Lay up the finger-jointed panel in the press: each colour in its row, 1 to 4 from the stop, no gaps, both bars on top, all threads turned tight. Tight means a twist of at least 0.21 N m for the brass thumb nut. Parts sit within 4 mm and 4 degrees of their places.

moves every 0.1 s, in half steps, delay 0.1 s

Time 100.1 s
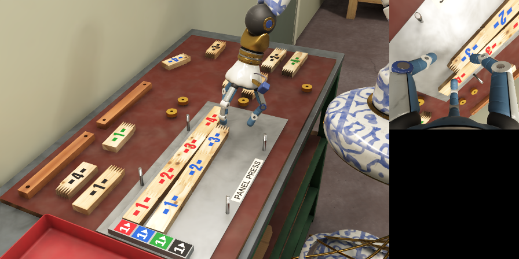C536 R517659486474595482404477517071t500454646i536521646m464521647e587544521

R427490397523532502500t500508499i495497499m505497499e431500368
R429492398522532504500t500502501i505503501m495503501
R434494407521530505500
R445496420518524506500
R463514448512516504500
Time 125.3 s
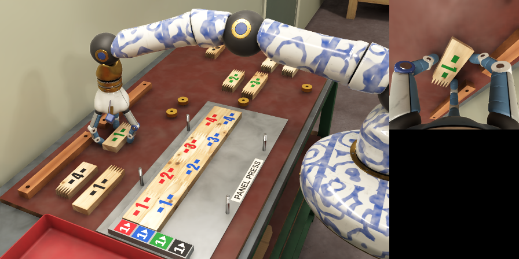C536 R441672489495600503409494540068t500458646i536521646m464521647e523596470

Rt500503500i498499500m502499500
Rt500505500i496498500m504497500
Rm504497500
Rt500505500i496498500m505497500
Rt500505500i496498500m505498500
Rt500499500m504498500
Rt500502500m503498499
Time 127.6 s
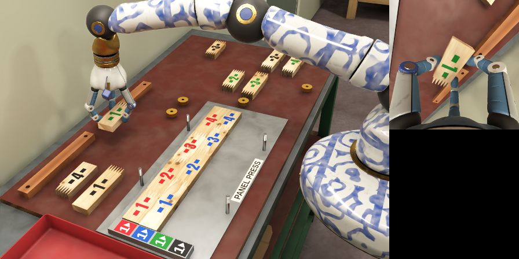C536 R441656489493600503408493540053t500464647i528517645m471518646e524587469

R571494393
R574496386498502499500
R575498381497504498500
R575496381
R575496381
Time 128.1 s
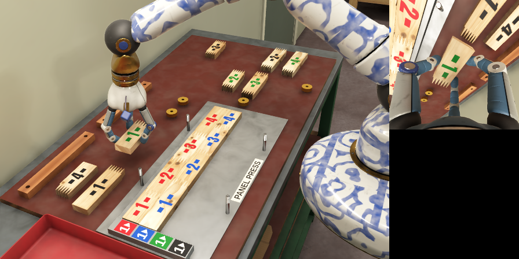C536 R457656463494600504409493542053t500464647i528517645m471518646e537563468

R575496381497502498500e526448457
R573496380498504496500e522456457
R573498380e520462453
R573498380498502499500e518464449
R571502386498504499500e515472449
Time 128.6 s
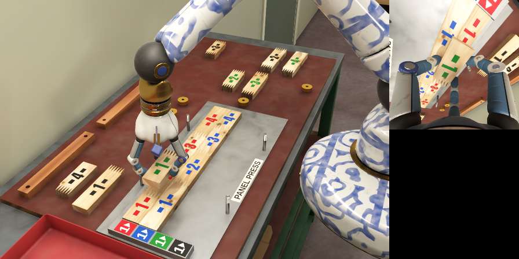C536 R476655433495600503410494544053t500464647i528517645m471518646e543549456

R554526413i498496500m503494499
R534552443
R516562472
R507556490
R501546498
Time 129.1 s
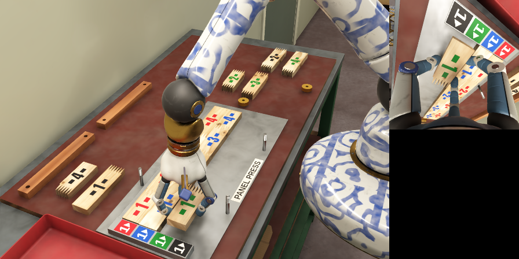C536 R488664413495600503411494546053t500463647i528517646m471517646e542548446

R500536500
R499520502
hold
hold
hold
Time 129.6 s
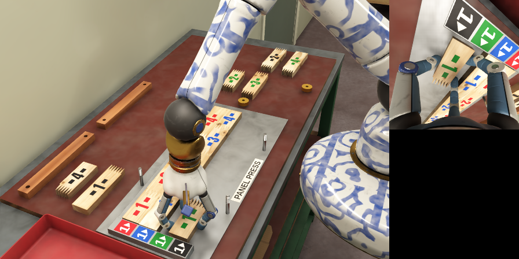C536 R489672413495600502411495545053t500463647i528517646m471517646e538551445

R500500500500500503500t500506498i499497499m502496499
R500498500502500507500t500502500i500499500m501499500
R501494498508500513500t500499500i501500500m499500500
R502492497511498518500t500499500i501501500m499501500
R502490497512498521500t500498500i502501500m498501500
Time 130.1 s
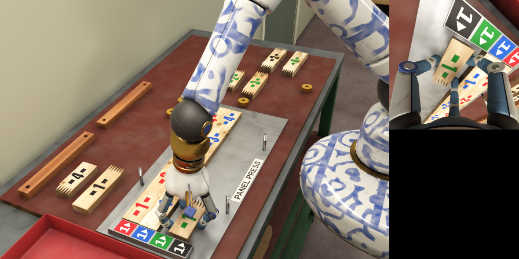C536 R488671413489599506412488545055t500462647i529517646m470518646e539549443

R501490498510500520500t500498500i503501500m497501500
R490492500508500516500t500498500i502501500
R479494502506500512500t500499500i502501500
R473494503505500511500t500501500i502501500
R473496503505500511500t500501500
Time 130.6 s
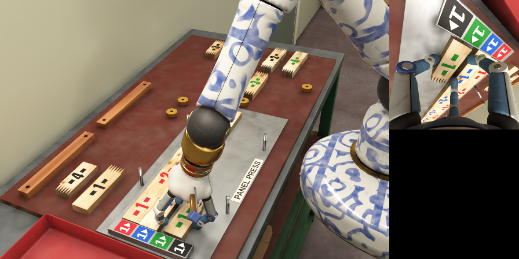C536 R485669413475596513414472543061t500460647i532519646m468519646e544545433

R483496503
hold
R499500502
R500500500
Rt500498500i503501500m497501500
R507498498
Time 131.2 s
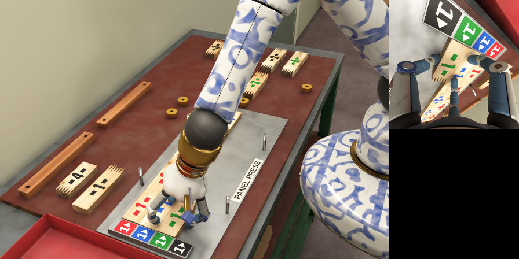C536 R482668413471595514415468543062t500460647i533520646m467519646e543545431

R512490497t500498499i503501500m497501500
R511458498
R506430509
R513434549500500497500
R523458594498500493500e549470561
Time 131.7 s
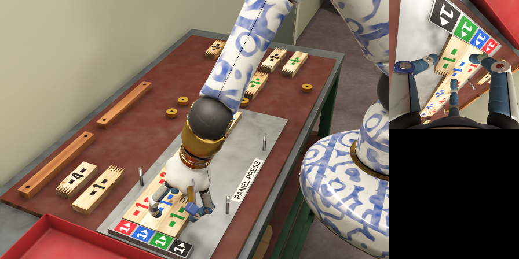C536 R484663413471595514416468543067t500458646i536521646m464520646e549541433

R530482621496500492500e546478569
R531496630496500492500e540486567
R533502634496500492500
R533500634496500492500
R533502634499500492500
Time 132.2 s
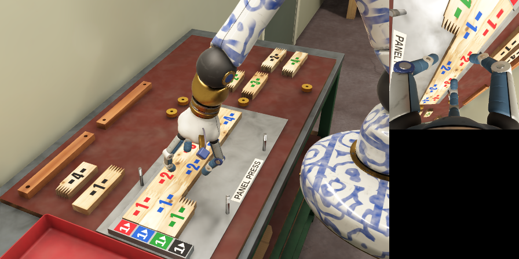C536 R492655443476597511414474543068t500458646i536521646m464520646e561535449

R532502632499500492500
R533502634497500490500
R533502634496498492500
R533502634498498493500e531520572
R533502634498500493500e530524571
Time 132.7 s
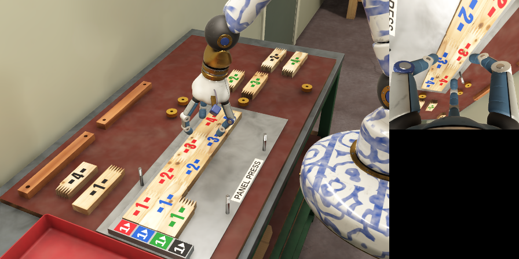C536 R501656477483598508412482544068t500458646i536521646m464520646e569537466

R533502634499500492500e528528567
R533502634499500492500
R533502634499500492500
R533502634498500493500
R533502631498500493500
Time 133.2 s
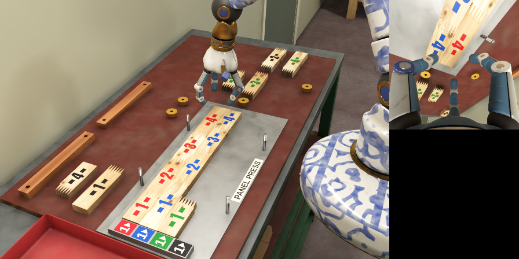C536 R510656512490599505411489544068t500458646i536521646m464520646e576545484

R533502631499500492500
R532502632499500492500e506562559
R532502632499500492500
R531502627498500493500
R527502612499500494500
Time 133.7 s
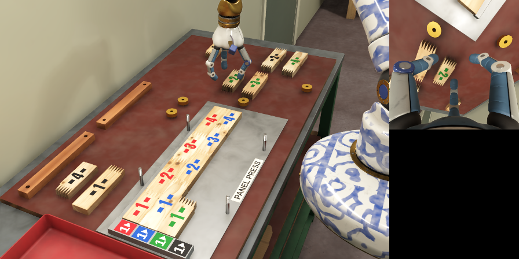C536 R519657547497600501410497543068t500458646i536521646m464520646e578561499

R515502568
R505500524
hold
R498498499
R497506500
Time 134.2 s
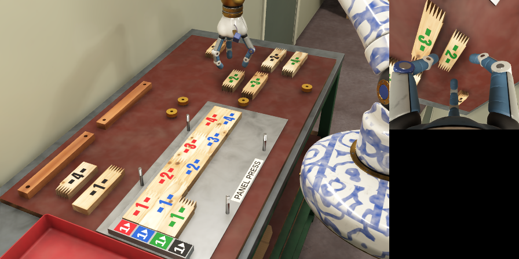C536 R523657562500600500410500543068t500458646i536521646m464520646e576570505

R497530500
R498554499
R500558500
R500546500
R500536500
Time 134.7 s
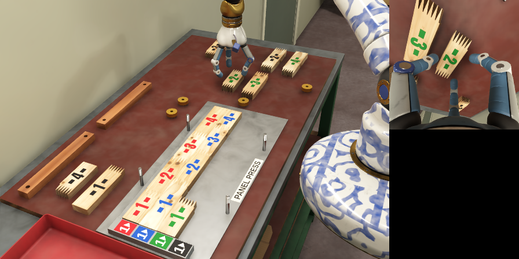C536 R523666562500600500410500543068t500458646i536521646m464520646e575574507

R498532499
R500518500
R500506500
hold
hold
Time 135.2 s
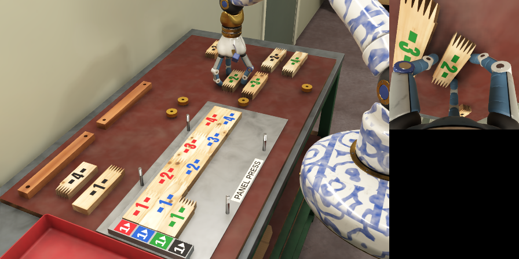C536 R523673562500600501410499543068t500458646i536521646m464520646e574577508

Rt500502500i498499500m502499500
Rt500508500i496498500m504498500
Rt500506500
Rt500504500i496498500m504498500
Rt500499500i496498500m504498500
